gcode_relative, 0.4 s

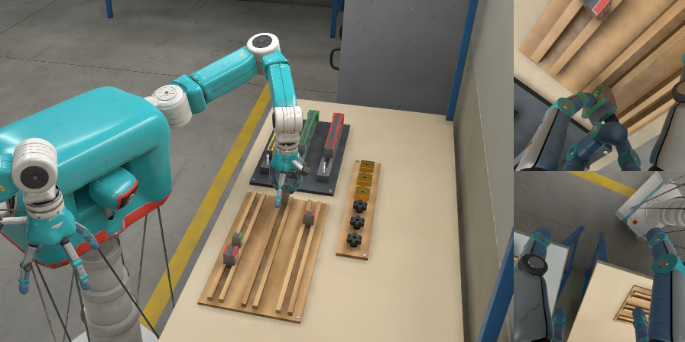R 375 -294 1144, 0 -1 -100, 0 100 -1, 126, tips 0 -73 123, 72 0 123, 0 72 123, -72 0 123. L 363 387 928, 0 0 -100, 44 -90 0, 72, tips 0 102 102, 16 0 126, 0 17 79, -15 0 126. Base. Camera 1140 -657 1871, -53 63 -56, 77 64 0

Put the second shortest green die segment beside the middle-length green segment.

T2 G91 G1 X-14.7 Y30.9 Z52.7
